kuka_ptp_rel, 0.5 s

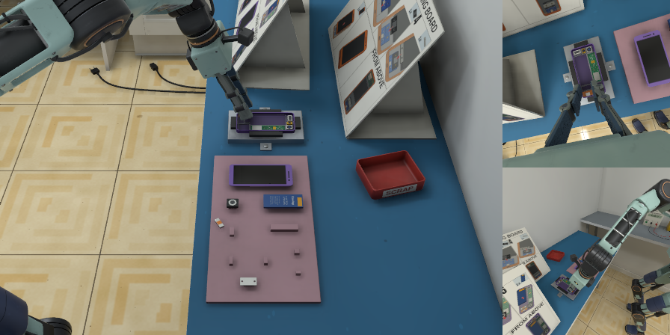R joints -16 67 45 72 -76 58 -88, 603 382 856, 39 -6 -92, -19 -98 -1, 23. Torso joints 377. Camera 430 -632 1692, 13 70 -70, 98 -18 0

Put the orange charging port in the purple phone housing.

PTP_REL {A1 -0.67, A2 1.16, A3 -0.36, A4 -1.36, A5 0.22, A6 0.35, A7 -0.62}
GRIP(21.0)
